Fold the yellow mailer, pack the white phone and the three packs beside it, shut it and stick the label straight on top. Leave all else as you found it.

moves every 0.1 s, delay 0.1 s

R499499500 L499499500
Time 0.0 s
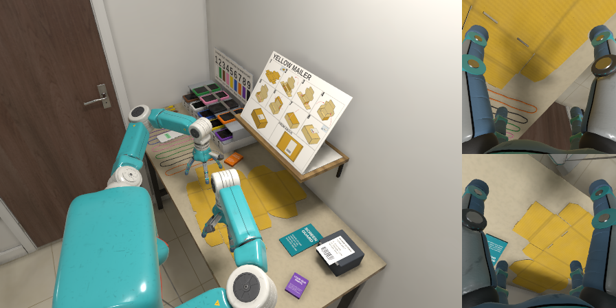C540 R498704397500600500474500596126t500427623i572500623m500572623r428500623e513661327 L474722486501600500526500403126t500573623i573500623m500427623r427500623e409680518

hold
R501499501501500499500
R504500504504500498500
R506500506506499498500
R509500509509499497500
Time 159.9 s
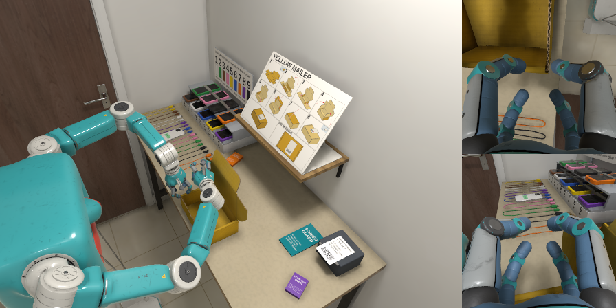C540 R467715483468514594570570514030t500478623i522500623m500522623r478500623e465712363 L450735467515599508471512405042t500528623i528500623m500473623r472500623e390673515

R500498493497501499500t500494500i506500500m500506500r494500500 L495495503
R503498473490502496500t500485500i515500500m500514500r486500500 L483485514500498500500
R505499454483502494500t500478500i522500500m500522500r478500500 L469478525499493501500
R506501445480503494500t500474500i527500500m500527500r473500500 L459483530498483501500
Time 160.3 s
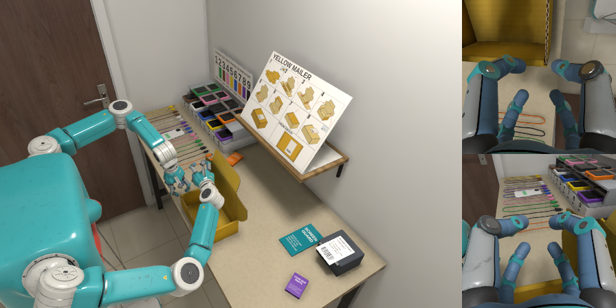C540 R468716476471524592573568505047t500469623i530500623m500530623r470500623e473703352 L446731471515599508473512404042t500527623i528500623m500473623r472500623e383670520

R506502446479503494500t500474500i528500500m500529500r471500500 L454493533497476502500
R510502446479503495500t500473500i529500500m500529500r471500500 L451498536496471503500
R513501448481503496500t500481500i522500499m500522499r478500499 L451499535496470503500
R517501449482503496500t500489500i514500499m500514499r486500499 L451498535496470503500
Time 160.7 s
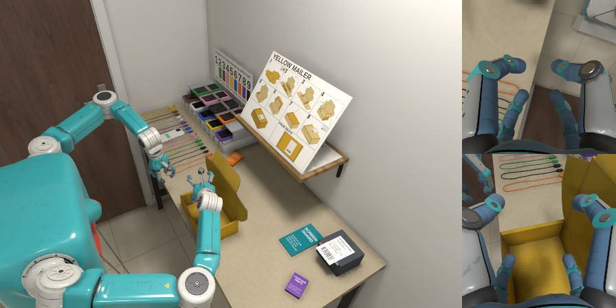C540 R473718452478553582578560482114t500436624i563500624m500564624r436500624e480684334 L426729486510599507509506401042t500527623i528500623m500473623r472500623e362667531

R520502450482503496500t500494499 L451498535496470503500
R521502451483503496500t500496499r498500500 L452498535496470503500
R521502450483504497500t500498499 L452498535496470503500
R520502449483504497500 L451498535496470503500
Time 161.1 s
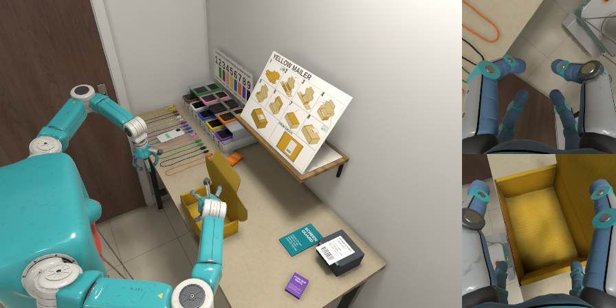C540 R482720430486573567580548464126t500427623i573500623m500573623r427500623e480674321 L406728502504600504551501414042t500527623i528500623m500473623r472500623e336663534

R517502449484505498500 L457498530497474503500
R510503447484509499500 L475498518498485502500
R504505444484513501500
R497505442484517503500e486478467 L500499500500500500500
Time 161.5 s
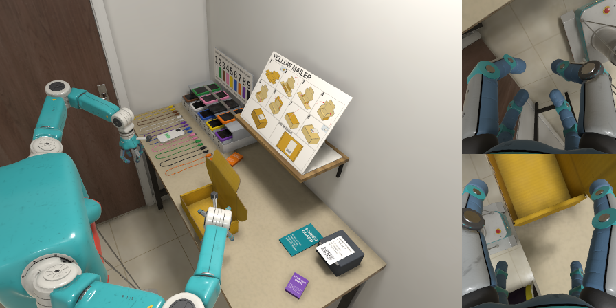C540 R488722407494587549575536445126t500427623i573500623m500573623r427500623e476667309 L391728512500600500574500433042t500527623i528500623m500473623r472500623e322659532

R490505440484521504500e484481468
R486505438484523504500e481483466
R486506438484523504500
R487506438484523504500
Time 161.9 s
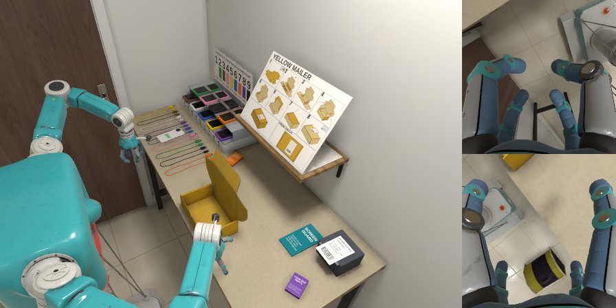C540 R485725381502596528552523418126t500427623i573500623m500573623r427500623e468659294 L391728512500600500574500433042t500527623i528500623m500473623r472500623e322659532

R487505439485522504500
R487506438484523504500
R489505445486520504500
R493502468492512503500
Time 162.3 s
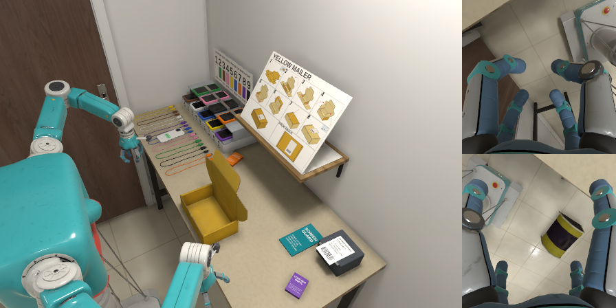C540 R480728354502600505520504402126t500427623i573500623m500573623r427500623e458656282 L392728512500600500574500433042t500527623i528500623m500473623r472500623e322659532

R498500491
R500499500499500500500
hold
B502500500
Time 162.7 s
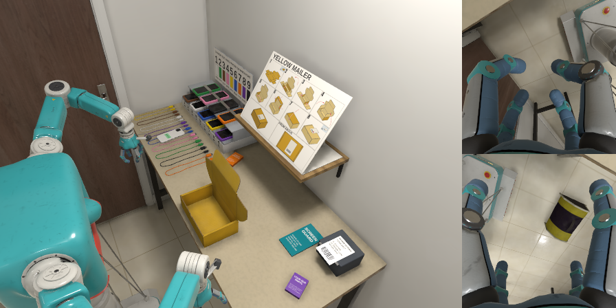C540 R479728349500600500514500401126t500427623i573500623m500573623r427500623e457656281 L392728512500600500574500433042t500527623i528500623m500473623r472500623e322659532

B511500502
B525500505
B538500510
B548501513
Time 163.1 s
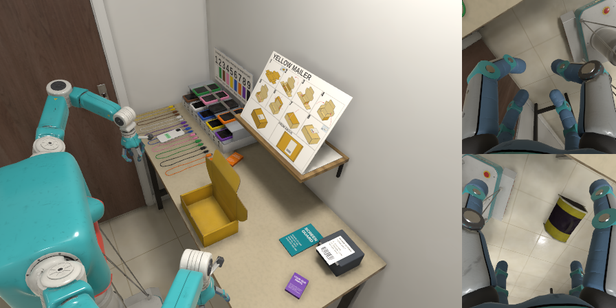C540 R485728352501600500514500401126t500427623i573500623m500573623r427500623e467656287 L397728515501600500575500433042t500527623i528500623m500473623r472500623e330659537

B554501515
B556501513
B553502510
B543502507
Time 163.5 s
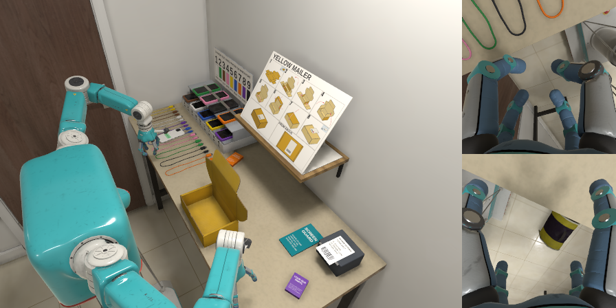C540 R507728369500600500519500402126t500427623i573500623m500573623r427500623e492656303 L412728528500600500577500437042t500527623i528500623m500473623r472500623e343659545

B530502501
B514503496
hold
hold
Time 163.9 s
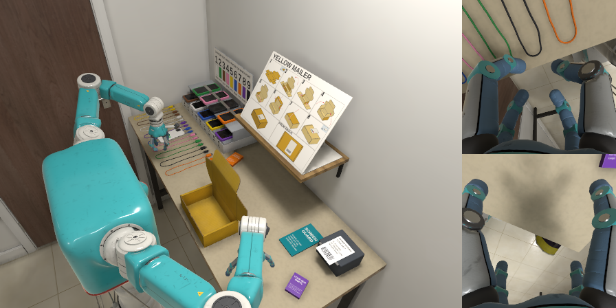C540 R517728376500600500520500402126t500427623i573500623m500573623r427500623e499656307 L419728533500600500578500438042t500527623i528500623m500473623r472500623e349659549

hold
hold
hold
hold
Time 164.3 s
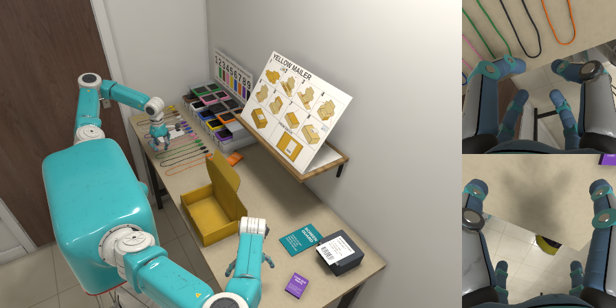C540 R517728376500600500520500402126t500427623i573500623m500573623r427500623e499656307 L420728534500600500578500437042t500527623i528500623m500473623r472500623e350659549

hold
hold
hold
R516504516503505497500 B500500500
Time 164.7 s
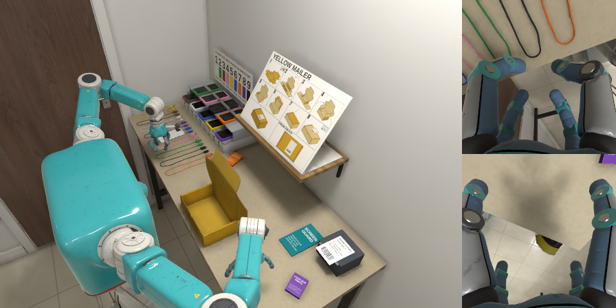C540 R516728375500600500520500402126t500427623i573500623m500573623r427500623e499656307 L420728533500600500578500437042t500527623i528500623m500473623r472500623e349659549

R532509532507511493500
R540511540508513492500
R540511539508513492500
R539511538508513491500
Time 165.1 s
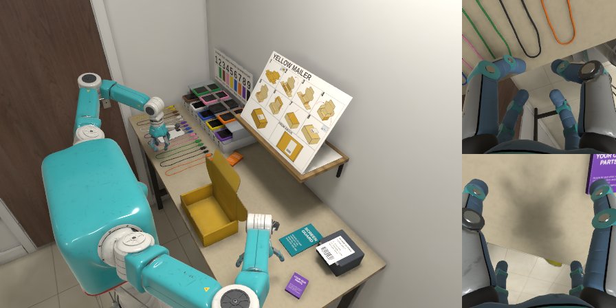C540 R530732389510599508506507400126t500427623i573500623m500573623r427500623e508661318 L420728533500600500578500437042t500527623i528500623m500473623r472500623e349659549

R538511538508513491500e518514532
R538511539508513492500e516514532
R539511539508513491500e515516535
R539511539508513491500e513517536
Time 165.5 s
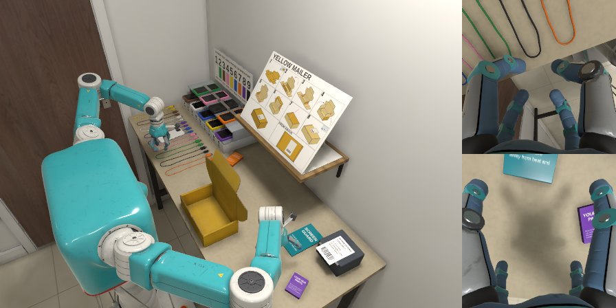C540 R547738406524596516488519403126t500427623i573500623m500573623r427500623e515668332 L420728533500600500578500437042t500527623i528500623m500473623r472500623e349659549

R536510536508513492500e511516535
R522506522505508495500
R508501508
hold
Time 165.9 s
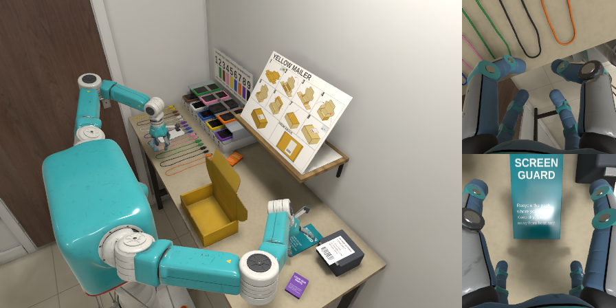C540 R559742418535592519476528407126t500427623i573500623m500573623r427500623e518672341 L420728534500600500578500437042t500527623i528500623m500473623r472500623e349660549

hold
R507509504497500505500
R515519509493500511500
R518523511492499515500
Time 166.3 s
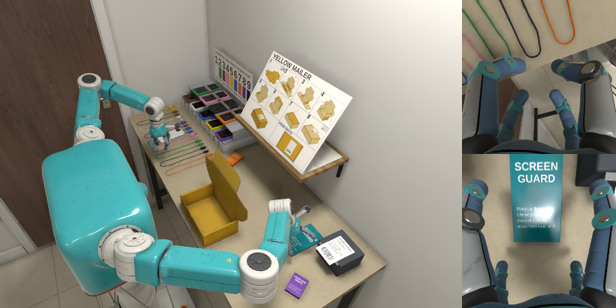C540 R562744419530594516475525406126t500427623i573500623m500573623r427500623e519675348 L420728533500600500578500437042t500527623i528500623m500473623r472500623e349660549

R516522510492499514500
R512520507493500512500
R508518505494500511500
R506517503495500510500
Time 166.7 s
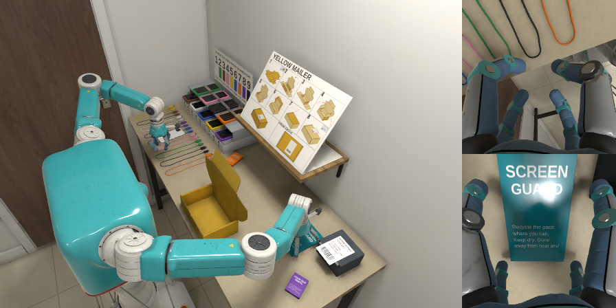C540 R567754423510599506472508404126t500427623i573500623m500573623r427500623e518683366 L420728533500600500578500437042t500527623i528500623m500473623r472500623e349660549

R504516502495500508500
R502508500497500504500
R500503499499500501500m500498500
hold
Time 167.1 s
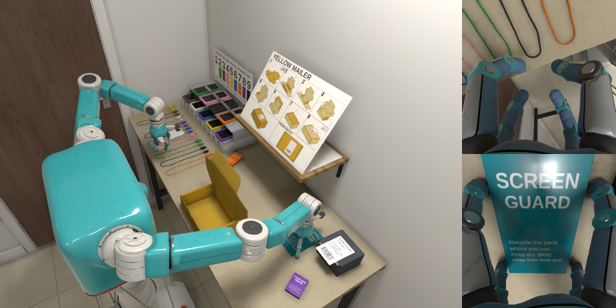C540 R568759424500600500473500404126t500427623i573500623m500574623r427500623e515688377 L420728534500600500578500437042t500527623i528500623m500473623r472500623e349660549

hold
Rt500505501i495500500m500494501r505500500
Rt500506500i494500500m500492501
Rr506500500
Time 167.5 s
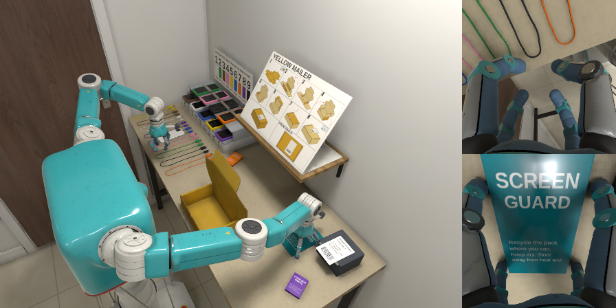C540 R568759424500600500473500404126t500429623i573500622m500573622r428500623e515688377 L420728533500600500578500437042t500527623i528500623m500473623r472500623e349660549

Rt500505501i493500501m500492502r507500501
Rt500505501i492500501m500491502r507500501
Ri492500501r508500501
Ri497500501m500491501
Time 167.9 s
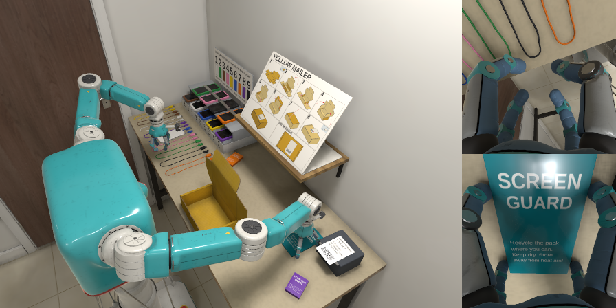C540 R568759424500600500473500404124t500432623i569500622m500571622r432500622e515688377 L420728533500600500578500437042t500527623i528500623m500473623r472500623e349660549

Rt500499500r502500501
Rm500494501
Rt500504502i488500503m500490504r510500503
Rt500511503i481500503m500484504r518500503
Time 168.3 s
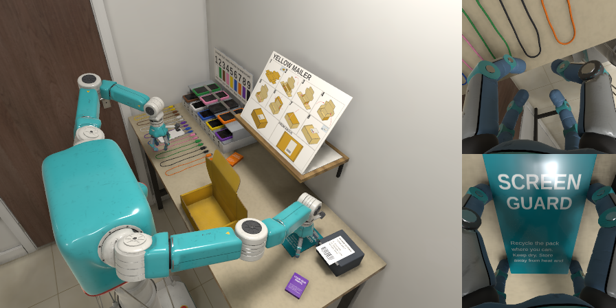C540 R568759424500600500473500404122t500432623i568500622m500568621r433500622e515688377 L420728533500600500578500437042t500527623i528500623m500473623r472500623e349660549

Rt500515503i475500503m500478504r524500503
Rt500513502m500477503
Rm500478503
hold
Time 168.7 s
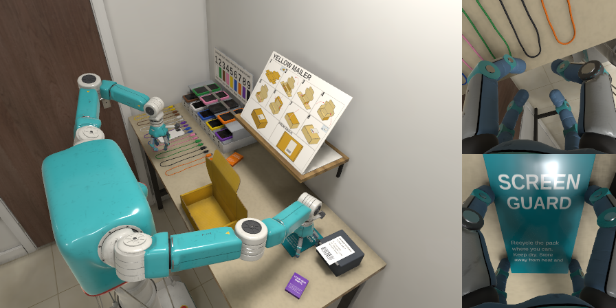C540 R568758424500600500472500404118t500435624i566500623m500567622r435500623e515688377 L420728533500600500578500437042t500527623i528500623m500473623r472500623e349660549

Ri478499503r521499502
hold
R501501499
R499492498503501495500
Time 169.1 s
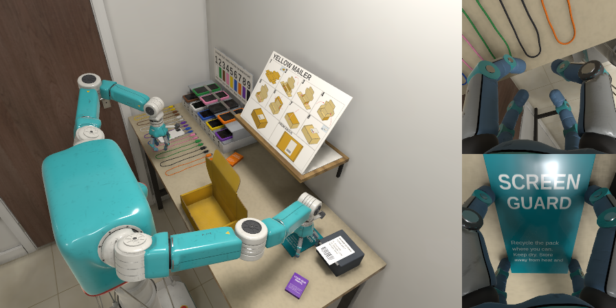C540 R568758424500600500473500404118t500435624i566500623m500566623r436500623e515688377 L420728533500600500578500437042t500527623i528500623m500473623r472500623e349660549

R497482497505501491500
R494474494506500488500
R489471494507500487500
R484473492509500486500i479499502r521499502
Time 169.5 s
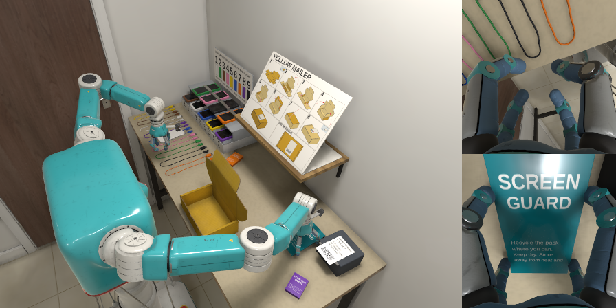C540 R567751423513599506473510404117t500435624i565500623m500566623r436500623e519679359 L420728533500600500578500437042t500527623i528500623m500473623r472500623e349660549

R482476490509501485500i479499502r521499502
R476478484508503488500i479498502r521498502
R469479477507508494500i479498502r521498502
R462481470506513501500i479498502r521498502
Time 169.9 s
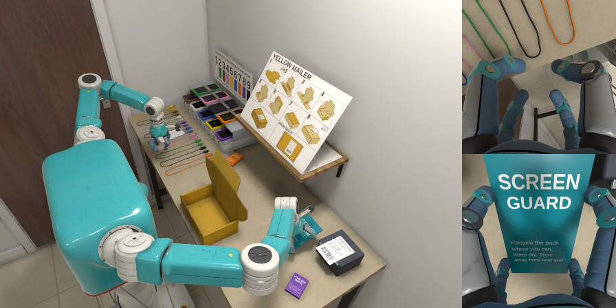C540 R559742417532593517473527408117t500435624i565500623m500566623r436500623e517671339 L420728533500600500578500437042t500527623i528500623m500473623r472500623e349660549

R456484466505517506500i479498502r521498502
R451487465504520509500i479498502r521498502
R447489468503521510500i479498502r521498502e486486469
R446490473502521509500i479498502r521498502e488487477
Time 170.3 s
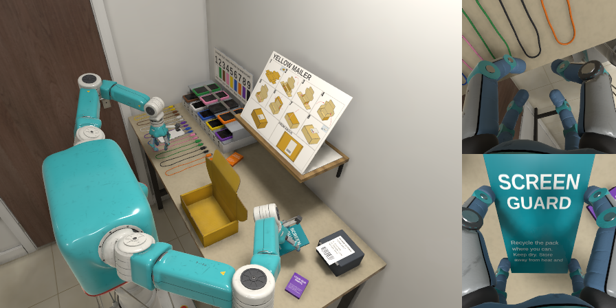C540 R540736403530594516448530420117t500435624i565500623m500566623r436500623e512665324 L420728533500600500578500437042t500527623i528500623m500473623r472500623e349659549

R445491478502521509500i479498502r521498502e489489480
R445494488502521509500i479498502r521498502
R445497501502521509500i479497502r521497502
R447498516501521509500i479497502r521497502
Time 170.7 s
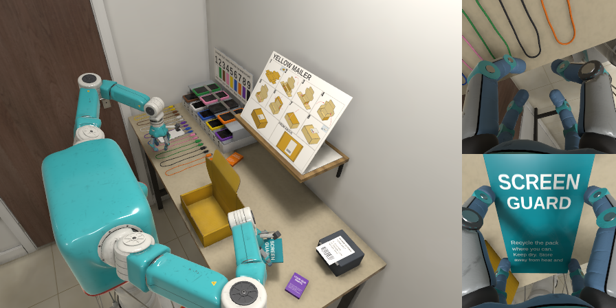C540 R517733396523597512423525442117t500435624i565500623m500566623r436500623e509662320 L420728533500600500578500437042t500527623i528500623m500473623r472500623e349659549

R449501528501521509500i479497502r521497502
R454502538500521508500i479497502r521497502e522511559
R458501544500522507500i479497502r521497502
R464500548499522507500i479497502r521497502
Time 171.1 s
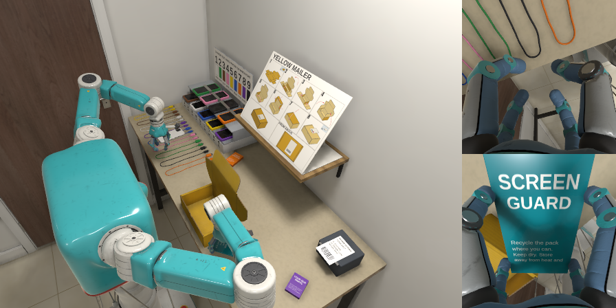C540 R496733409514599507406516469117t500435624i565500623m500566623r436500623e518667343 L420728533500600500578500437042t500527623i528500623m500473623r472500623e349659549

R468500552499522507500i479497502r521497502
R470501554499522507500t500512502i479497502m500480503r521497502
R471501555500522506500i479497502r521497502
R471501555500521506500i479497502r521497502e485508562
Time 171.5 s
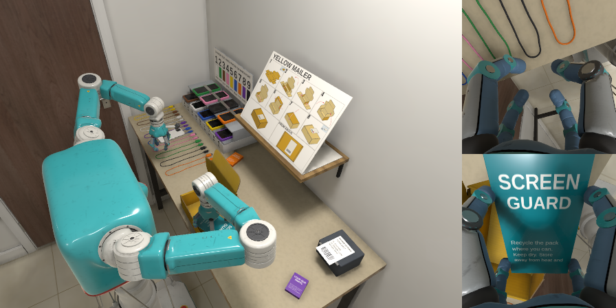C540 R482734431507600502400507501117t500435624i565500623m500566623r436500623e518673373 L420728533500600500578500437042t500527623i528500623m500473623r472500623e349659549

R471501555499521506500i479497502r521497502
R478500542499517505500i479496502r521496502
R488500520i479496502r521496502
Ri479496502r521496502
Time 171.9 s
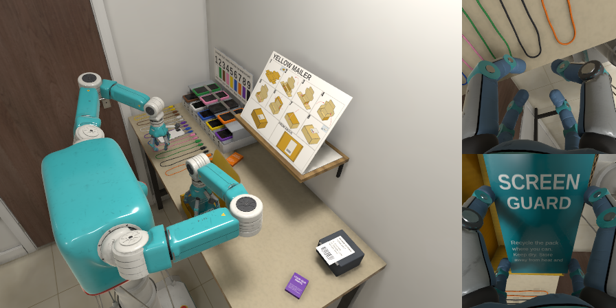C540 R471735451500600499404500527117t500435624i565500623m500566623r436500623e511675391 L420728534500600500578500437042t500527623i528500623m500473623r472500623e350659549

Ri479496502r521496502
Ri479496502m500481503r521496502
R504504502i479496502r521496502
R512515507500501500500i479496502r521496502
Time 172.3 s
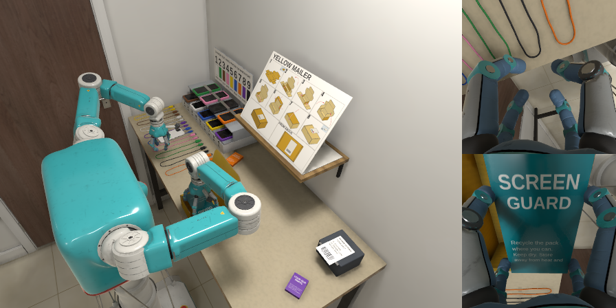C540 R471735451500600500404500527117t500435624i565500623m500566623r436500623e511675390 L420728533500600500578500437042t500527623i528500623m500473623r472500623e350659549

R513525507t500513502i479496502r521496502
R508530505501501499500i479496502r521496502
R502531502i479496502r521496502
R500529500t500512502i479496502r521496502
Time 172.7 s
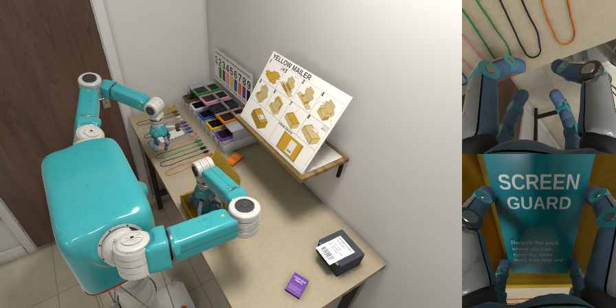C540 R476747454500600500404500529117t500435624i565500623m500566623r436500623e511683391 L420728533500600500578500437042t500527623i528500623m500473623r472500623e350659549

R500524499500500500500i479496502r521496502
R499519500i479496502r521496502
R499512499t500513502i479496502r521496502
Ri479496502r521496502
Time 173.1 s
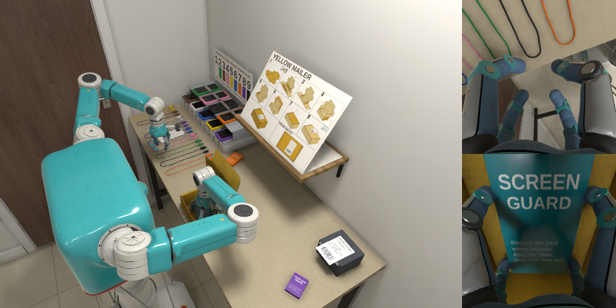C540 R476757454500600500404500529117t500435624i565500623m500566623r436500623e510688391 L420728533500600500578500437042t500527623i528500623m500473623r472500623e350659549

Ri479496502r521496502
R500499500t500512502i479495502m500482503r521495502
Ri479495502r521495502
Rt500499500i502500500m500502500r498500500
Rt500501501r499500500
Rt500503502m500502500
Rt500505502i501500500m500502500r500500501
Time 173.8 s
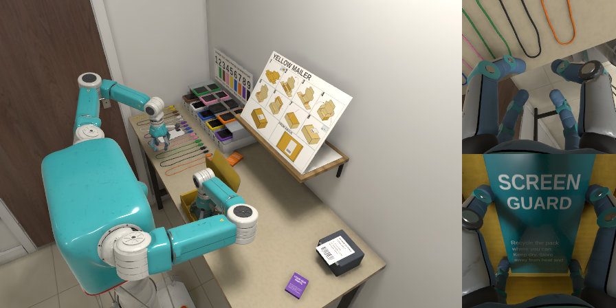C540 R476757454500600500404500529121t500434624i568500623m500569623r434500623e510688391 L420728533500600500578500437042t500527623i528500623m500473623r472500623e350659549

Rr502500501
Rt500502501i500500501m500501500
hold
hold
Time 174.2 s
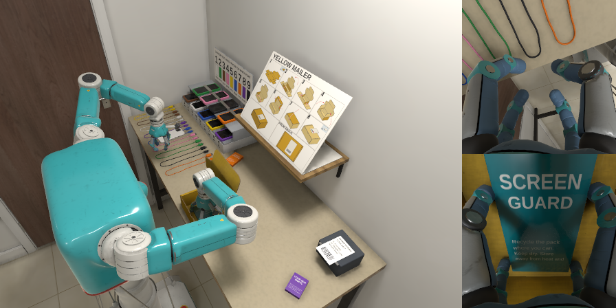C540 R476757454500600500404500529123t500434625i570500623m500571622r434500624e510688391 L420728533500600500578500437042t500527623i528500623m500473623r472500623e350659549

Rt500492497i503500499m500502499r497500499
Rt500490496i505500498r496500499
Rt500489496i507500498m500502500r495500499
Rt500494498i503500499
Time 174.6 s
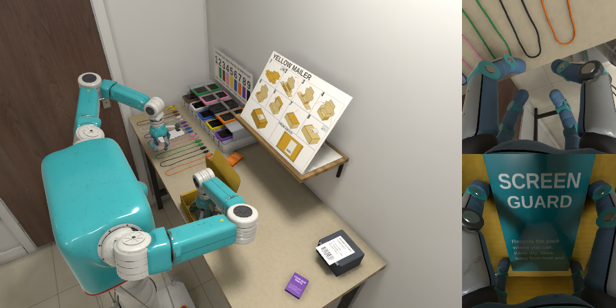C540 R476758454500600500404500529126t500425622i574500622m500573622r431500623e510688391 L420728533500600500578500437042t500527623i528500623m500473623r472500623e350659549

Ri501500500
R499486499t500505502i497500502m500499501r497500500 L499500512500497500500t500508500i508500500m500491500r492500500
R499464499 L498503535500493500500t500517500i516500500m500483500r484500500
R495450497 L497505552500489500500t500524500i523500500m500476500r476500500
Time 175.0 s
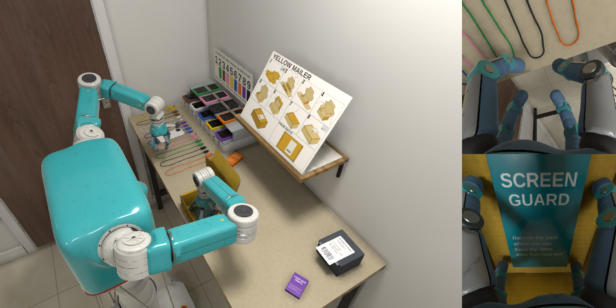C540 R476751454500600501404500529126t500426622i574500622m500573622r427500622e511684390 L420729540500600500581500441055t500535624i534500623m500466623r466500624e348659549

R487450492499499500500r500500501 L497505557500488500500t500527499i527500500m500473500r473500499
R489461479499491500500 L497505557501488500500t500528499i528500500m500471500r471500499
R501476462500478500500 L498505557501488500500t500517500i521500499
R512487450500468500500 L498505556501488500500i512500499
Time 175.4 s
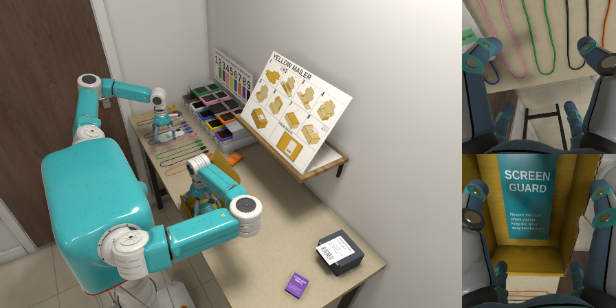C540 R473735445500600500401500514126t500428623i573500623m500573623r427500623e514675384 L418732565500600499590500457120t500567623i566500624m500434624r434500624e349661549

R517492444500462500500 L498505556501488499500t500504499
R520493443500460500500 L498505557501488499500t500503500
R522493443500460499500 L497505558501488500500t500502500
R524494445500460499500e500487434 L498503543501491500500
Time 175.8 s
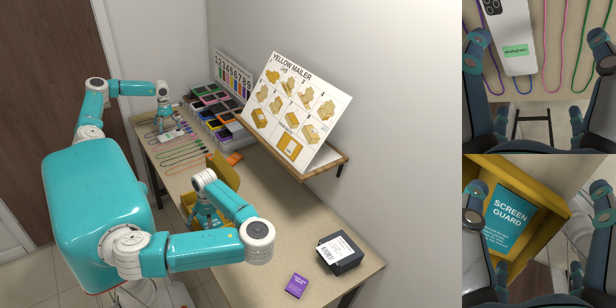C540 R482732421500600501409500458126t500428623i572500623m500572623r427500623e519671358 L418735589500600499597500474126t500571623i570500623m500430623r430500623e356667552

R527495447499460499500 L499500521t500499500
R531495449499460499500 L500498505501499500500
R534495450500460499500
R536495451500460500500
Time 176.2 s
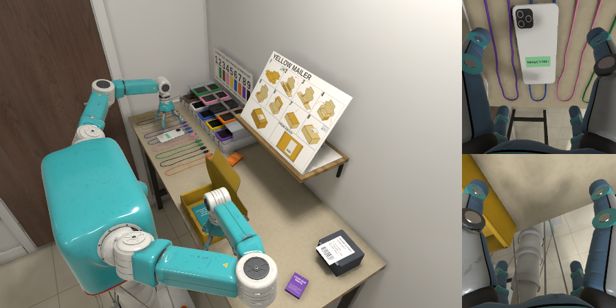C540 R495730399500600501448501415126t500428623i572500623m500572623r427500623e514666329 L418735595500600500597500478126t500570623i570500623m500430623r430500623e359668552

R538496452499459500500 L499499499
R539496452500459499500
R538495452500459499500
R529496463500468499500
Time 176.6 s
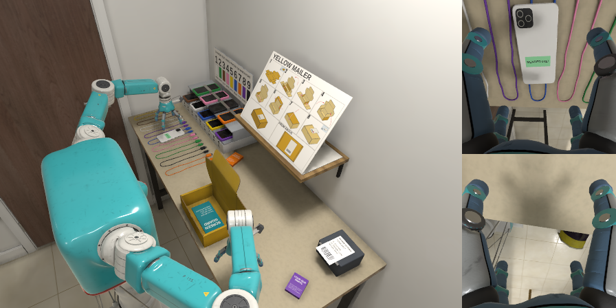C540 R512729378500600500505500400126t500428623i572500623m500572623r427500623e501660307 L418736595500600500597500478126t500570623i570500623m500430623r430500623e359668552

R514498482500484499500
hold
hold
hold
